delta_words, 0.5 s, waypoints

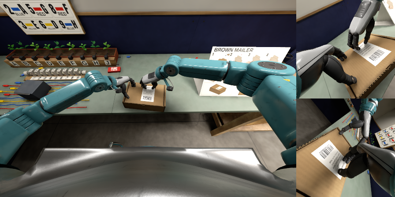R 6 475 389, 2 98 22, -99 -1 13, 30, tips 15 24 124, 21 69 125, 4 70 125. L -104 475 362, 31 95 -5, -32 6 -95, 72, tips 15 -3 124, 21 -90 125, 4 -90 125. Base. Head 0 57. Camera 566, 0 84 54, 100 0 0

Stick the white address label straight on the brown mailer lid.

R left 4 down 5 near 43 tipaway 0 open 1t500500500i501502500m500500500 L down 3 near 1 tipnear 1 open 1t500500500i500500500m500498501 B500500500
